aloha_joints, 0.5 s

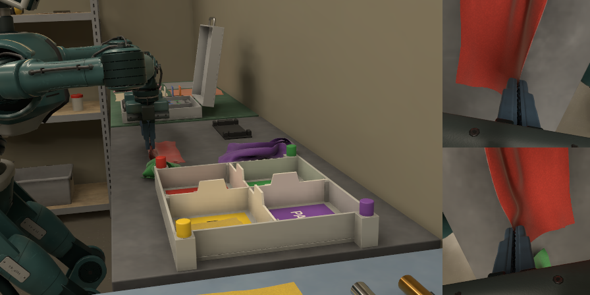R joints 96 33 -97 117 93 -83 -7, 373 -85 52, 0 2 -100, 100 0 0, 2. L joints 92 35 -93 118 91 -88 -7, 370 97 50, -1 1 -100, -100 0 1, 2. Torso joints 307. Base. Camera 310 -1491 401, 18 95 -25, 98 -19 -4
[1.608, 0.608, -1.626, 2.057, 1.591, -1.537, -0.123, 0.02, 1.680, 0.581, -1.696, 2.047, 1.620, -1.455, -0.117, 0.02, 0.307, 0.000, 0.000, 0.000]

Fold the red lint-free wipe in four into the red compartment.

[1.552, 0.620, -1.668, 2.159, 1.509, -1.499, -0.029, 0.02, 1.625, 0.590, -1.740, 2.147, 1.530, -1.414, -0.018, 0.02, 0.307, 0.000, 0.000, 0.000]
